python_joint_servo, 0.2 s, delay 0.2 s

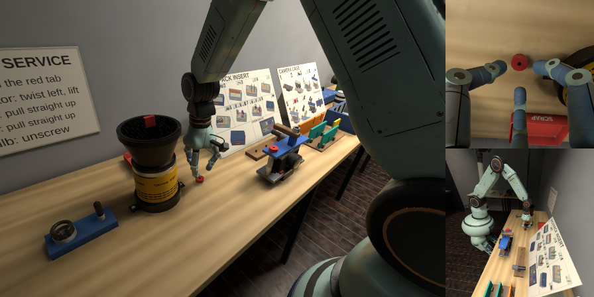R joints 5 28 110 1 34 -72, 443 -38 876, -1 0 -100, 41 91 0, 38, tips 0 -27 147, 24 14 147, -23 14 146. Torso joints 270. Base. Camera 35 284 1278, 59 -60 -53, -68 -73 7
arm.servo_j([0.082, 0.488, 1.926, 0.022, 0.594, -1.251])
arm.gripper.move(0.038)
arm.move_thumb(0.000, -0.027, 0.147)
arm.move_index(0.024, 0.014, 0.147)
arm.move_middle(-0.023, 0.014, 0.146)
torso.move(0.270)
base.move(0.000, 0.000, 0.000)

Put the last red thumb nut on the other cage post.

arm.servo_j([0.081, 0.511, 1.930, 0.023, 0.563, -1.251])
arm.move_middle(-0.024, 0.014, 0.146)
